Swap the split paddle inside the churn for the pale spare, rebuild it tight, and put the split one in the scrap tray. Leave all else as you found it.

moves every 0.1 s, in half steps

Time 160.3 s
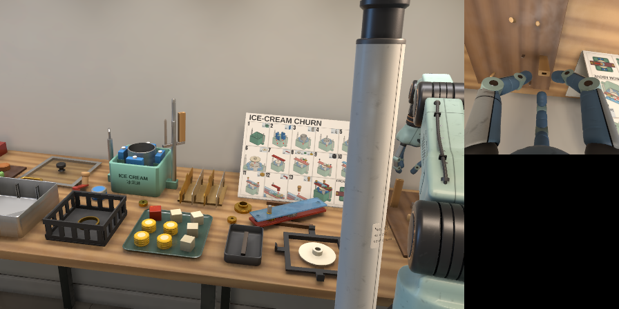C523 R648633548499600501418499557036t500474647i522513646m478513647e618557467

R496508502500602500500
R496508502500604500500
R496508502500602500500
R496506502502602501500
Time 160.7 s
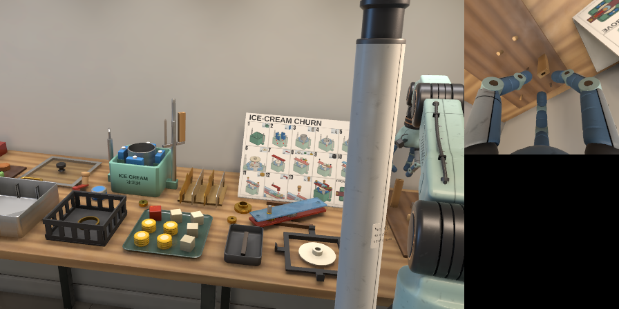C523 R647635549500600500481500598036t500474647i522513646m478513647e617557468

R496506502502602501500
R496506502500602500500
R496508502500602500500
R497508503500602500500
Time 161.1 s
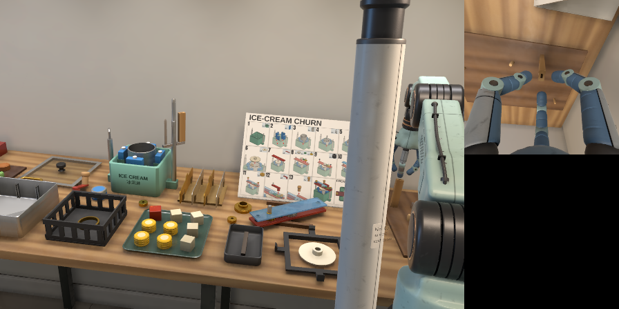C523 R646636549500600500548500588036t500474647i522513646m478513647e617558468

R497508503500602500500
R496508502502600501500
R497506500502594501500
R497508500502586501500
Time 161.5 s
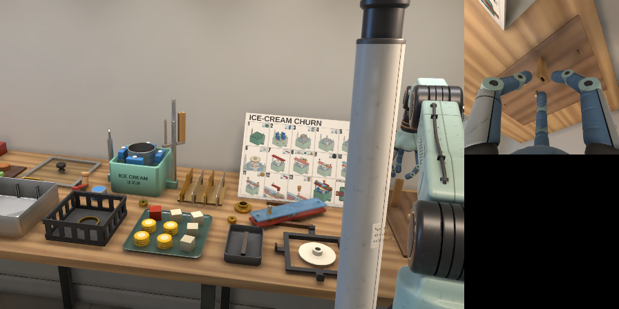C523 R646638549500600500595500531036t500474647i522513646m478513647e616559469

R499522502500564500500
R499534502500542500500
R499536502500522500500
R499528502t500507500i496497500m505497500
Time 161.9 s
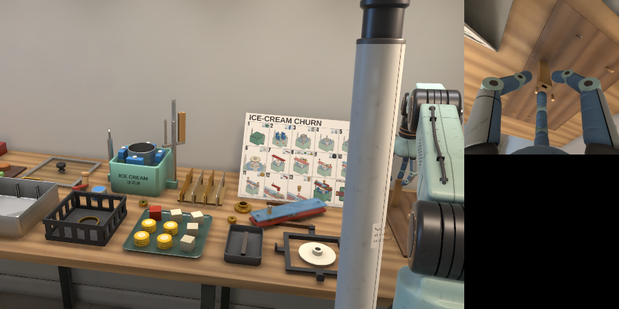C523 R645644550499600500599501487036t500474647i522513646m478513647e617561470

R500514500t500513500i490494500m510494500
R500504500m510494500
Rt500506500m505497500
Rt500503500i496497500m504497500
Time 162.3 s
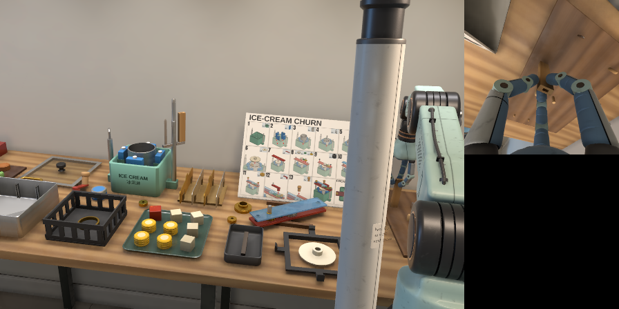C523 R645646550500600500599500487014t500487647i514508647m487508647e617562470

Rt500503499i497499499m503498499
Rt500507497i493496496m508495496
Rt500510494i488494492m513493492
Rt500509495i489494493
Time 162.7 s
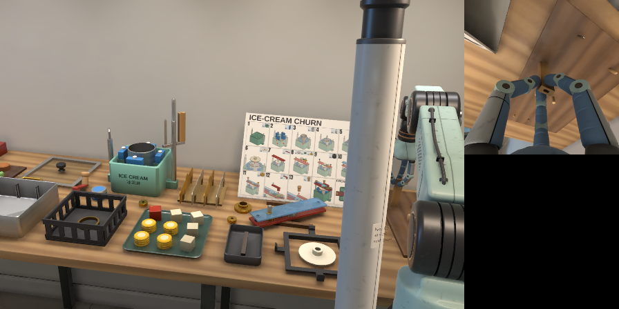C523 R645646550500600500599500487008t500490646i512506645m488506646e617562470

Ri489494494m513494493
Ri489495494m513495493
Ri488495494
Ri488496494
R500498500
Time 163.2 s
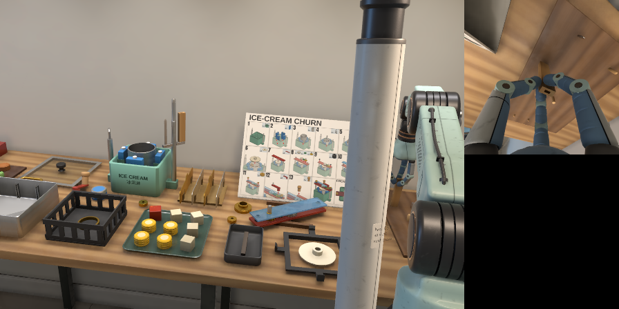C523 R645646550500600500599500487007t500491645i512505645m489505646e617562470

R500488500
R500474500
R498450499
R494430495500496500500t500506497m514496493
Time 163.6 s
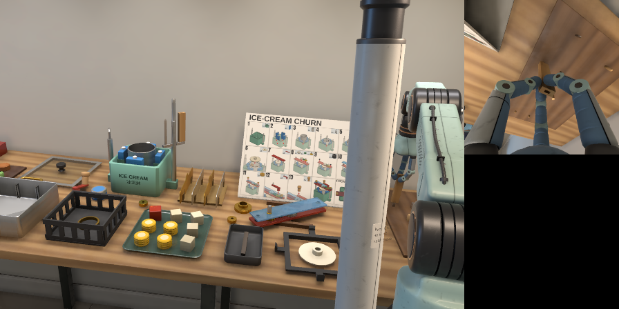C523 R645642550500600500599500487007t500491645i512505645m489505646e616560469

R479426485500486500500
R461432472499478502500
R445428463499468502500i487497494
R436428458500462500500
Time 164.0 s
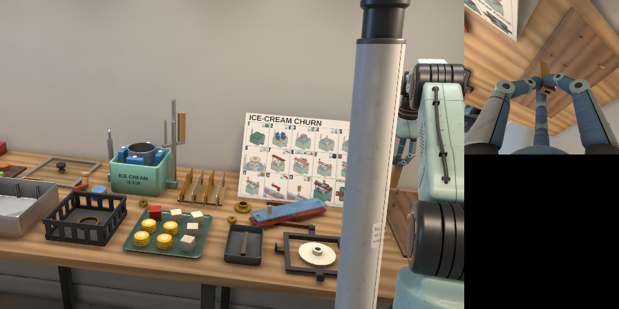C523 R637624544499600500600501503007t500492645i512505645m489506646e611543463

R431426454500460500500
R430424453499460502500
R431424454499460502500m514496492
R430424453499458502500
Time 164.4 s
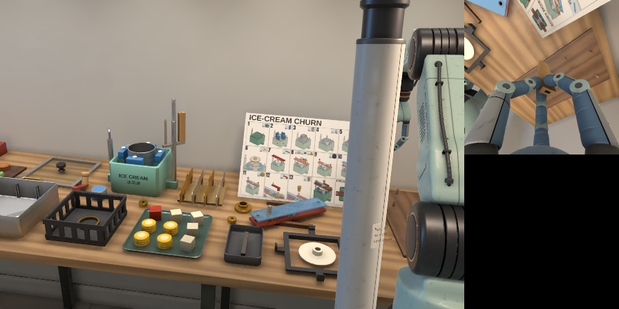C523 R622607535499600501594501533007t500492645i512506645m489506646e601525451

R430424453498458499500m515496492
R431424454498460499500t500505498i486497493
R431426454499460502500
R434428457499460502500t500504498
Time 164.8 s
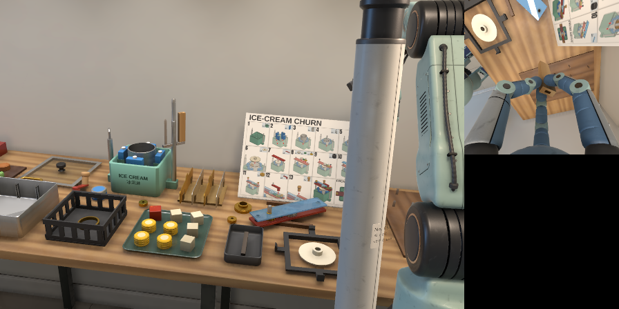C523 R607591524499600501579500561007t500492645i512506645m489506646e594513438

R440434462499464502500
R449444467497470500500
R464462477497480500500
R479478487499488502500
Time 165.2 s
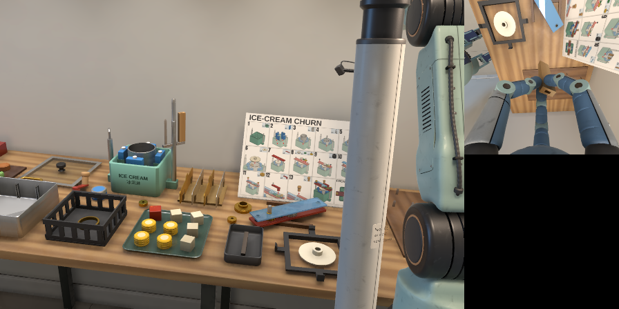C523 R596579517499600500563501577007t500492645i511506645m489506646e589508430

R492490493
hold
Rm515496492
hold
hold
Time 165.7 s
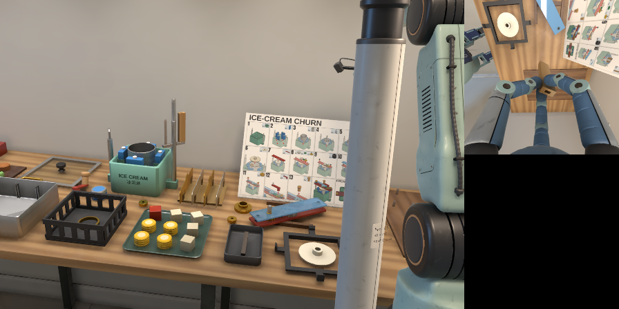C523 R595577516498600500562501579007t500492645i511506645m489506646e589508429

B500501500
R499500502500498500500 B500503500
Rt500503498 B500505499
Ri485497493m515497492 B500508499
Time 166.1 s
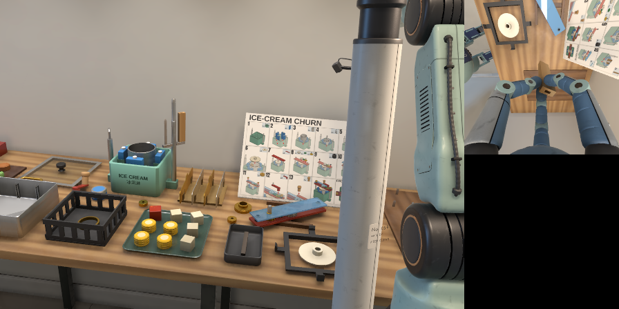C523 R594577516498600500561501579007t500492645i511506645m489506646e588508429

B500510499
Ri486498493 B500513499
B500515499
Rt500503499 B500516499
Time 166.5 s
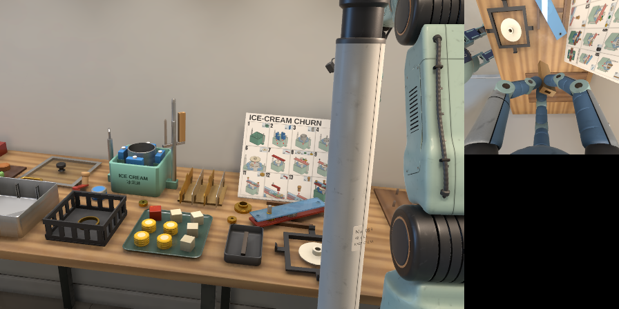C523 R589577514498600500561501579007t500492645i511506645m489506646e583508427

B501518498
B501521498
B500523498
Ri485498493 B500524498
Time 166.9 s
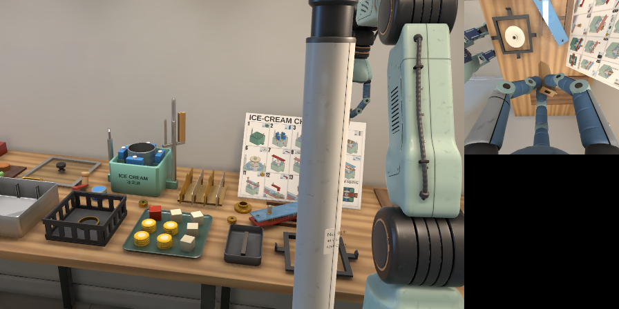C523 R580577512498600500562501578007t500491645i511506645m489506646e575508425

B500526498
Ri486498493 B500528498
R500500500 B501530497
B501531497
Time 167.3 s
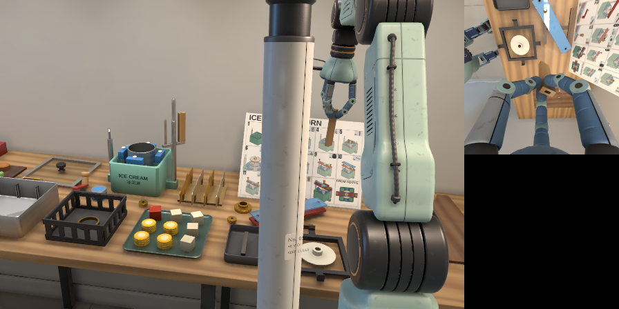C523 R570577508498600500563501578007t500492645i511507645m489506646e563508421

Rt500502499m516497492 B500532497
B500533497
B501535497
B501536497
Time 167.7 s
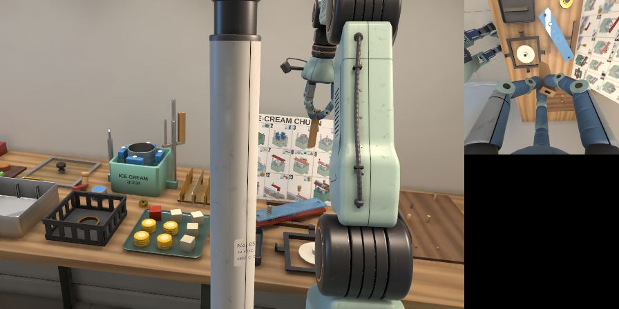C523 R556577503498600500563501577007t500492645i511507645m489507646e550508417

B500537497
B500537496
B501538496
Ri485498493 B501538497
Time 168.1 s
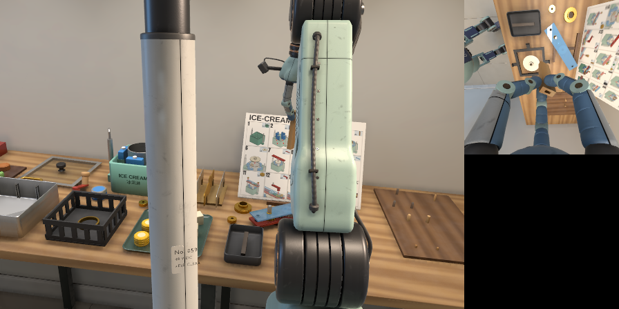C523 R541577499498600500564501577007t500492645i511507645m489507646e534508413

B501540497
B500540496
B500540496
B501539497
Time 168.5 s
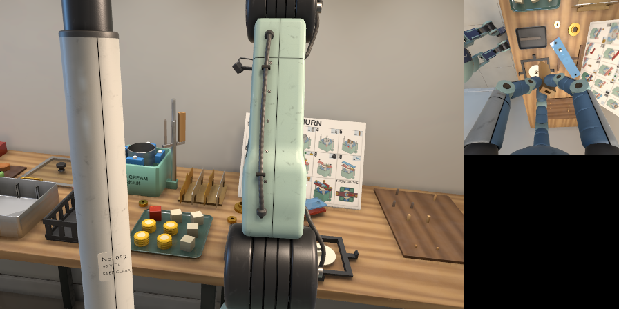C523 R525577494498600500565501576007t500492645i511507645m489507646e518508408

B501540497
B500539496
B500539496
B501539497
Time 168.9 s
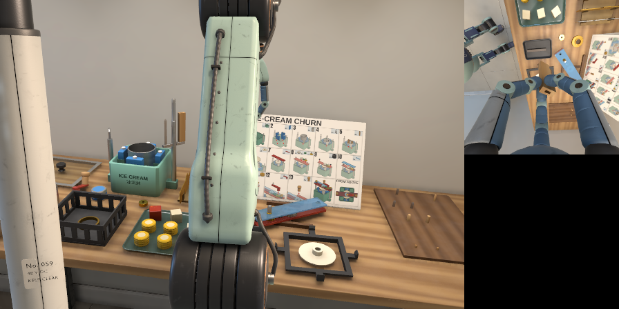C523 R510577489498600500566501575007t500492645i511507645m489507646e501508404

B501539497
B501537496
B500537496
B500535497
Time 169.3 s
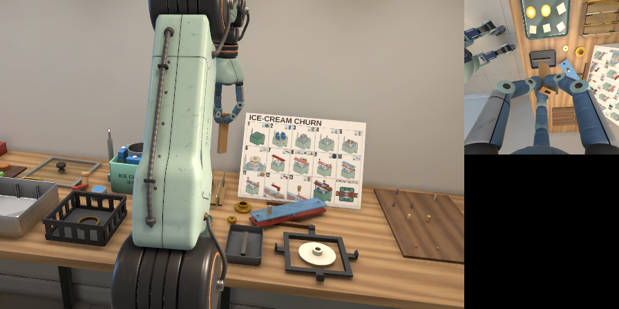C523 R495577486498600500567501575007t500492645i511507645m489507646e485508400

B500534497
B501533497
B501533497
B500531498
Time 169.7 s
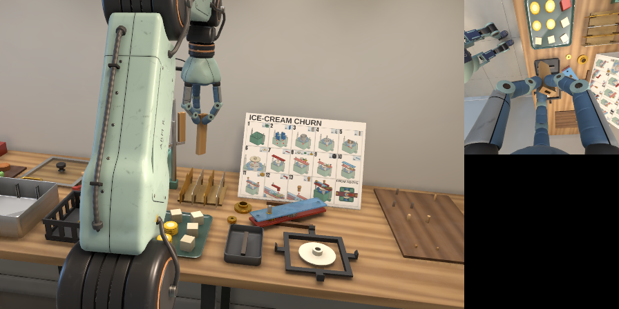C523 R482577482498600500567501574007t500492645i511507645m489507646e471508396

B500529498
B501527497
Rt500501499 B501526497
B500524498
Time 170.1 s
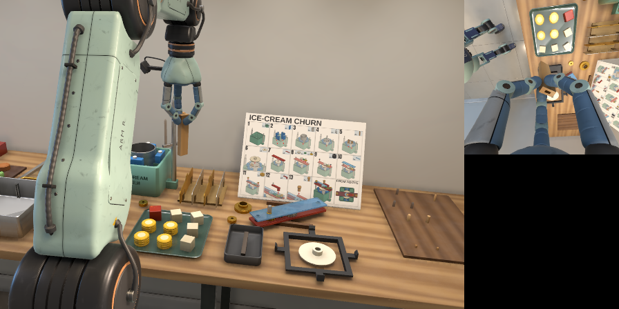C523 R471577480498600500568501573007t500491645i511507645m489506646e459508394

B500522498
B500520498
B500518499
B500516499
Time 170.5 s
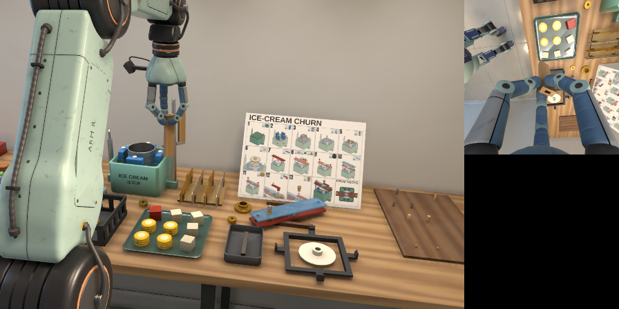C523 R464577478498600500568501573007t500491645i511507645m489506646e451508391

B500514499
B500512499
B500510499
B500507499
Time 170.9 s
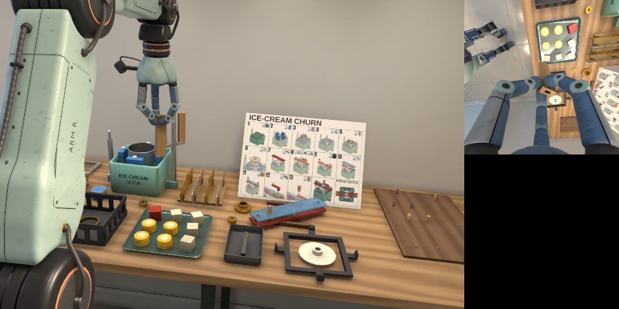C523 R459577476498600500568501573007t500491645i511507645m489506646e445508390

B500505499
B500503500
B502501500
B508501498
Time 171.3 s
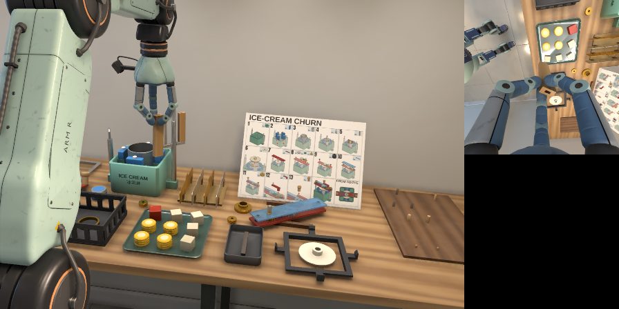C523 R458577476498600500569501573007t500491645i511507645m489506646e444508390

B518502494
B530504491
B540505489
Rt500501500 B548506486
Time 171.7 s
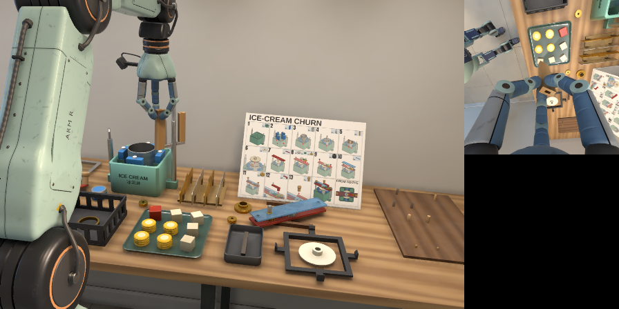C523 R457577489498600500571501571007t500491645i511507645m489506646e441508401

B554506484
B560507482
B564508481
B566508481
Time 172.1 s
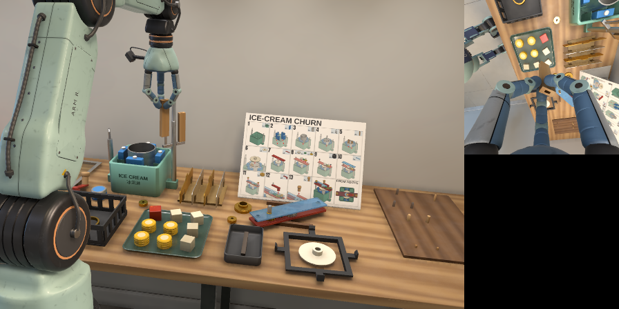C523 R456577514498600500574501567007t500491645i511507645m489506646e435508426

B565507481
B563507481
B559507483
B554506484
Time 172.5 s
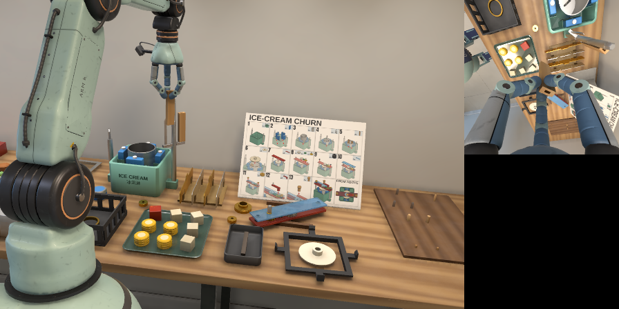C523 R456577539498600500578501563007t500491645i511507645m489506646e431508453

B546505486
B538505489
B528504492
B518502495
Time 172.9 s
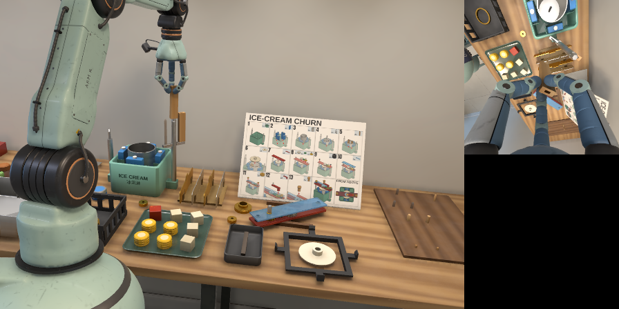C523 R456578553498600500580501560007t500491645i511507645m489506646e429508469

B508501497
hold
hold
hold
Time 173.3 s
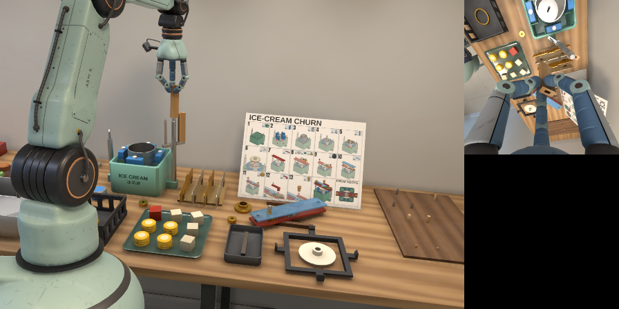C523 R457577553498600500580501560007t500491645i511507645m489506646e428508471

hold
hold
hold
hold
R492502509
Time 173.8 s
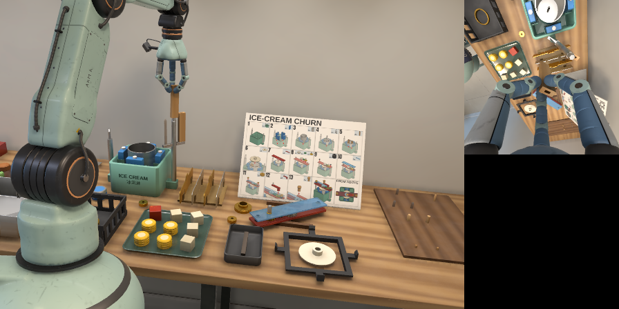C523 R457577554498600500580501560007t500491645i511507645m489506646e428508471

R483504517501500498500
R479506521
R476506524501502498500
R475506526501502498500
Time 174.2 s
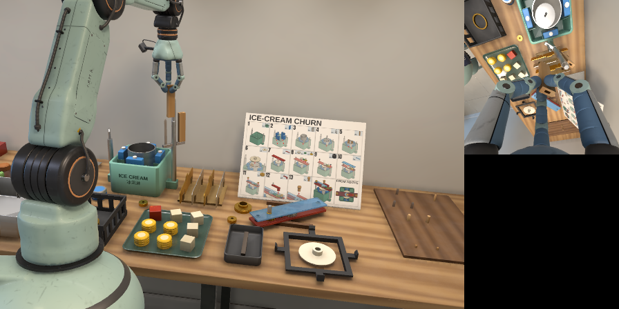C523 R452578558499600501580500559007t500491645i511507645m489506646e427509474

R475506526503500497500
R478506523
R482504518
R489502509
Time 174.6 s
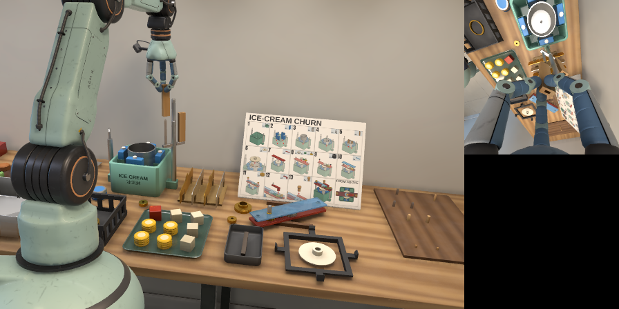C523 R448580563501600502581498559007t500491645i511507645m489506646e426511477

R497502503
hold
hold
hold
R502504501
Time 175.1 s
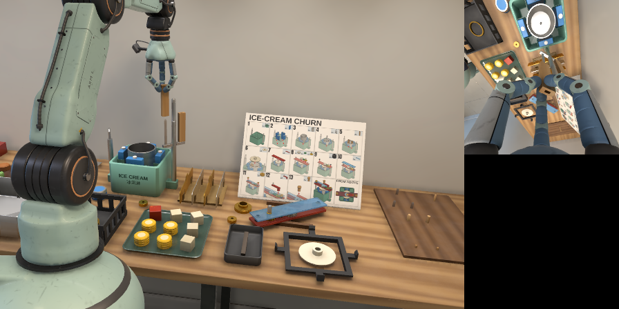C523 R447580564501600502580498559007t500491645i511507645m489506646e426511478

R502508501499502502500
R503510503497502503500
R503508503497500503500
R500508503
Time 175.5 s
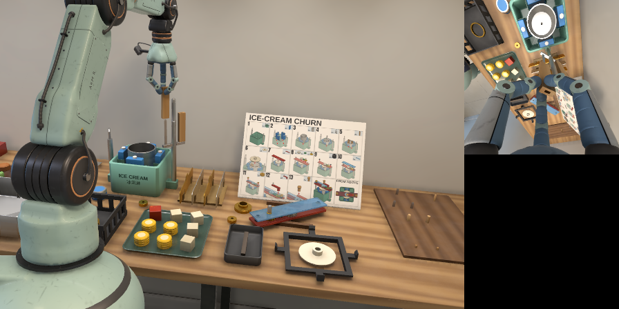C523 R448582564499600500581501559007t500491645i511507645m489506646e427512479

R499510502
R500510500
R500510500
R500510500
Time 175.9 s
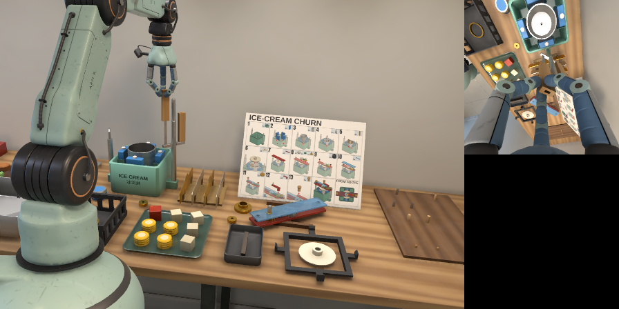C523 R448584564499600500581501559007t500491645i511507645m489506646e427513479

R500510500
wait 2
R500500500
hold
R500502500
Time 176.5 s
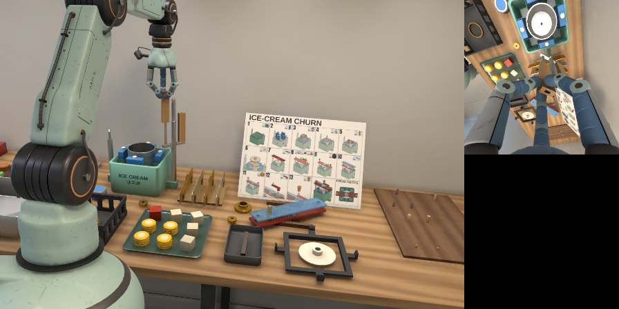C523 R448585564499600500581501559007t500491645i511507645m489506646e427513480

R500512500
R500526500
R498542499
R498554499
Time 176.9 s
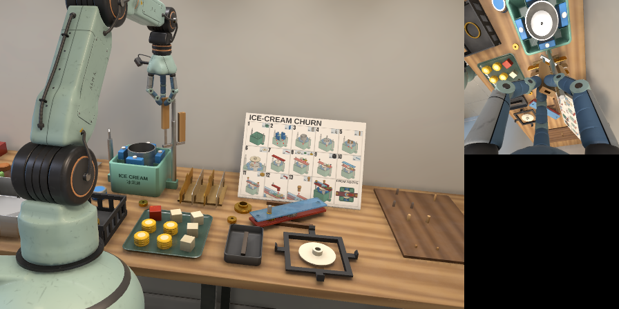C523 R448592564499600500581501559007t500491645i511507645m489506646e427513480

R500558497
R500556497
R498544499500498500500
R500530500i489497495m512497494
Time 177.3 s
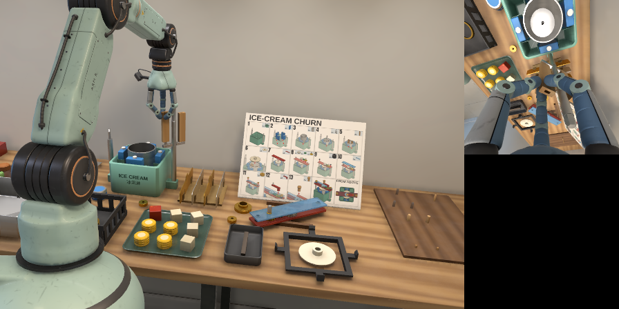C523 R447603564499600500580501559007t500491645i511507645m489506646e427514482

R500516500t500501500i496499498m504499498
R500506500t500499500i501501500m499501500
R500502500t500497500i503502500m497502500
Rt500494500i504503500m496503500
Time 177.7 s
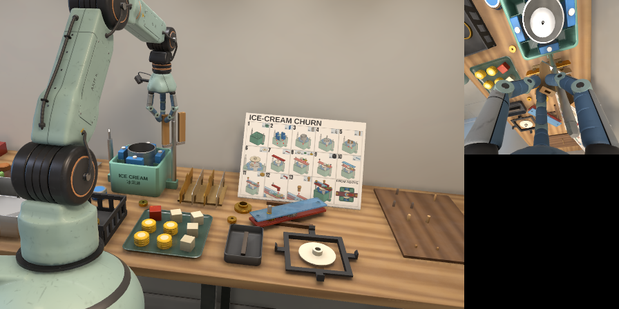C523 R447605564499600500580501559012t500489645i514507645m486508646e428515483

Rt500488500i509506500m491506500
Rt500489501i507504501m494504501
Ri504502501
hold
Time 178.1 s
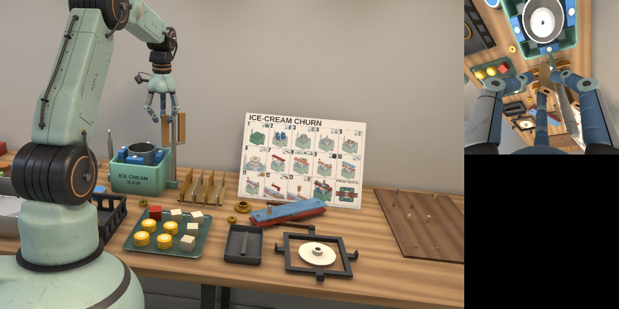C523 R447605564499600500580501559030t500477646i521512646m480512647e428515483

R500498500t500498500
R500486500t500499500
R500468500
R500440500
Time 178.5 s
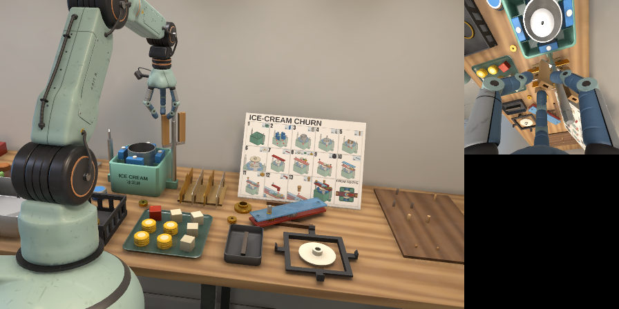C523 R447600564499600500580501559031t500476646i520512646m480512647e427514482

R500420500
R503418503
R510430506
R528458519
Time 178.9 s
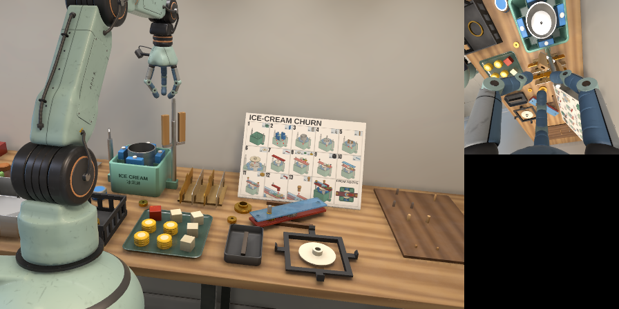C523 R449583565499600500580501560031t500476646i520512646m480512647e427513480

R540488530
R535516527
R521534515498500499500
R508538507
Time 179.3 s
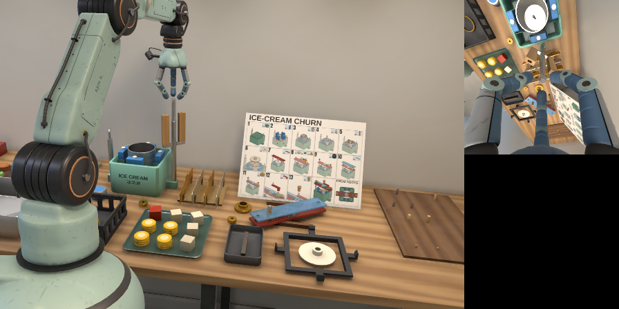C523 R456587569499600499580501560031t500476646i520512646m480512647e431518486

R502532501
R500518500
hold
hold
Rt500504500i496498500m505497500
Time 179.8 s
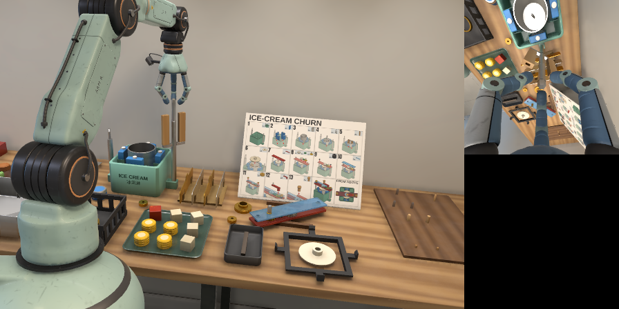C523 R456590570499600499580501560031t500476646i520512646m480512647e431518486

hold
Rt500504500i496498500m505497500
Rt500504500i496498500m505497499
Rt500504500i496498500m505497500
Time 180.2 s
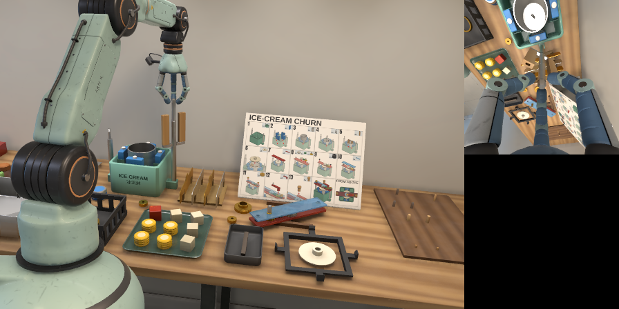C523 R456590570499600499580501560020t500481646i516509646m485509647e431518486

Rt500504500i496498500m504497500
Rt500504500i496498500m504498500
Rt500504500i496498500m505497500
Rt500504500i496497500m505497500
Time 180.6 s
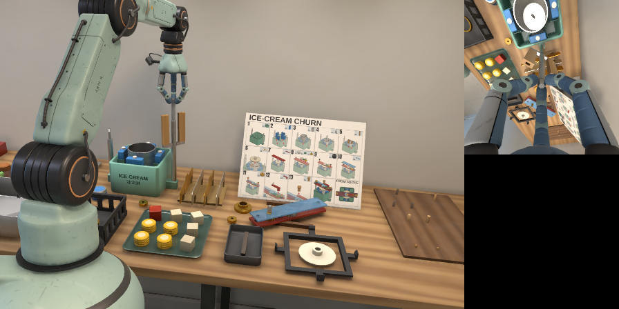C523 R456590570499600499580501560011t500486646i512507647m490506647e431518486

Rt500504500i500499500m501500500
Rt500508496i488493493m512493492
Rt500517490i477487484m523487483
Rt500523484i469483474m530482473
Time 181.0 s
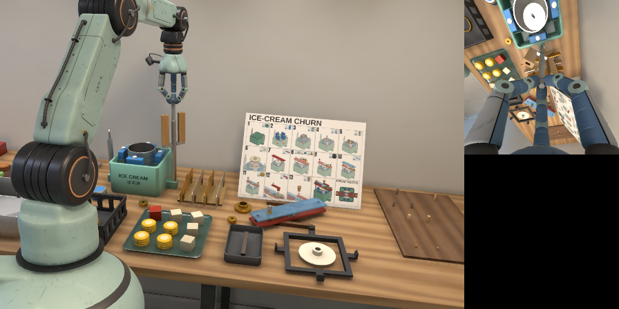C523 R456591570499600499580501560006t500489646i510506646m492505646e431518486

Ri470483476m530483475
Rm529483475
Ri471484476
Rt500521486
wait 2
